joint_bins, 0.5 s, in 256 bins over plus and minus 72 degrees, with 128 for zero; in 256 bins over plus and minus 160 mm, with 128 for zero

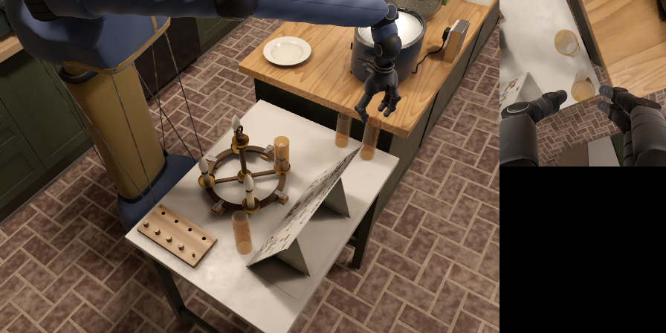R joints 96 -9 -127 43 -67 31 92, 984 120 212, 1 0 -100, 58 82 0, 54, tips 0 -39 176, 15 38 178, -15 38 178. Torso joints 841. Base. Camera 1180 -1000 1255, -34 54 -77, 88 46 -7

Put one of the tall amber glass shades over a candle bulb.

121 126 126 121 130 128 126 91 128 128 128 128 128 128 128 128 128 128 128 128 128
